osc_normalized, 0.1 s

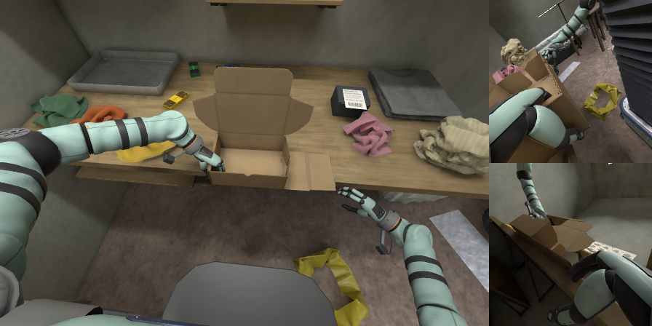R 422 -286 763, 50 66 -57, 35 45 82, 53, tips 12 7 104, 18 72 106, 3 72 106. L 437 145 816, -23 0 -97, 0 100 0, 3, tips 13 -30 104, 15 -46 103, 3 -46 104. Base. Head 6 49. Camera 124 6 1373, 56 7 -83, 10 -100 -1

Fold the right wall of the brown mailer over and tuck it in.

[0.015, 0.039, 0.035, -0.007, -0.008, 0.024, -0.31, 0.000, 0.000, 0.000, 0.000, 0.000, 0.000, 0.000, 0.000, 0.000, 0.000, 0.000, 0.000, 0.000, 0.000, 0.000, 1.00, 0.000, 0.000, 0.000, 0.000, 0.009, -0.003, 0.000, 0.000, 0.000, 0.000, 0.000, 0.000, 0.000, 0.000]
